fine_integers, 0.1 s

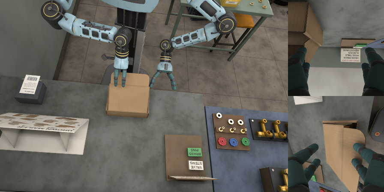R 433 69 221, 33 5 -94, -93 -16 -34, 68, tips 18 -42 131, 19 42 132, -19 42 131, -19 -42 131. L 364 292 131, 84 14 -53, -18 98 -2, 112, tips 19 66 131, 19 -66 131, -19 -66 131, -19 66 131. Base. Camera 934 198 1062, -46 1 -89, -21 97 12
43284,6903,22092,-21931,18398,-3277,6842,1830,-4241,13100,1857,4221,13176,-1857,4223,13141,-1857,-4247,13125,36385,29168,13081,-2025,21223,863,11170,1890,6603,13121,1857,-6650,13128,-1857,-6629,13099,-1857,6566,13114,0,0,0

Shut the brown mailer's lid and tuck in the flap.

43308,6875,22072,-21922,18402,-3262,6929,1832,-4258,13101,1857,4321,13076,-1857,4267,13064,-1857,-4308,13145,40090,30555,13309,-2301,23768,166,11170,1882,6618,13106,1857,-6580,13114,-1857,-6621,13105,-1857,6550,13138,5,2,1
